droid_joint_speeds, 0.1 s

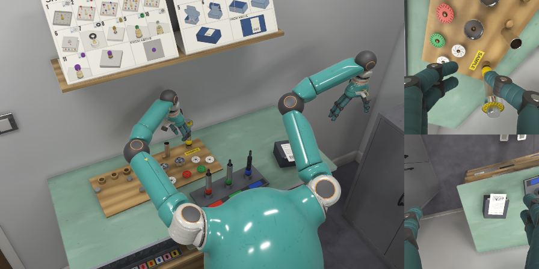R joints 134 23 78 88 61 115 -5, 341 -490 405, 0 0 -100, 0 100 0, 126, tips 0 -75 146, 12 74 147, -12 74 147. L joints 110 49 -78 65 -76 83 74, 626 132 196, 11 -19 -98, 83 56 -1, 34, tips 0 26 145, 12 -25 146, -12 -25 147. Torso joints 450. Base. Camera -671 374 1376, 72 -19 -67, -26 -96 -1

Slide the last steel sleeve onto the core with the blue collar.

[0.00, 0.00, 0.00, 0.00, 0.00, 0.00, 0.00, 0.00, 0.000, 0.000, 0.000, 0.000, 0.000, 0.000, 0.000, 0.000, 0.000, -0.24, -0.12, -0.04, -0.60, -0.09, -0.28, -0.04, 0.73, 0.000, 0.000, 0.000, 0.000, 0.000, 0.000, 0.000, 0.000, 0.000, 0.000, 0.000, 0.000, 0.00]
